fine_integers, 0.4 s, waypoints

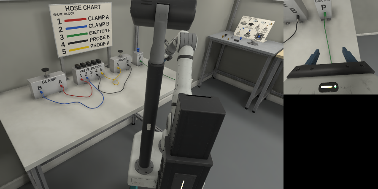R 735 93 955, 37 41 -84, 75 -66 1, 78. Base. Camera -629 168 1513, 84 3 -54, 8 -99 7
73517,9308,95451,-25567,-11596,-7681,7788,0,0,0

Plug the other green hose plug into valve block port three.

65017,-2731,95288,-24762,-11960,-8308,10038,0,5,2
